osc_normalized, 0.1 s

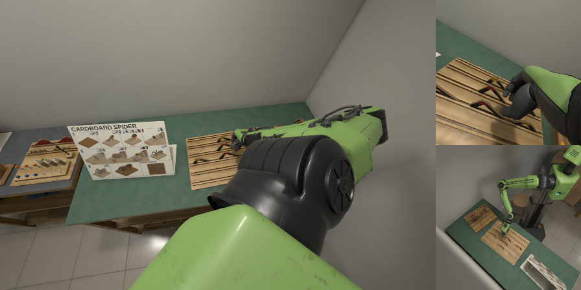R 290 -447 151, 9 9 -99, 70 -71 -1, 20, tips 15 29 125, 24 65 126, 6 64 125, -10 40 66. Base. Head -52 58. Camera 94 -55 846, 33 -42 -85, -79 -62 0

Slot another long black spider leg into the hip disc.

[0.000, 0.000, 0.000, 0.000, 0.000, 0.000, 0.58, 0.000, 0.000, 0.000, 0.000, 0.000, 0.000, 0.000, 0.000, 0.000, 0.000, 0.000, 0.000, 0.000, 0.000, 0.029, 0.000, 0.000]
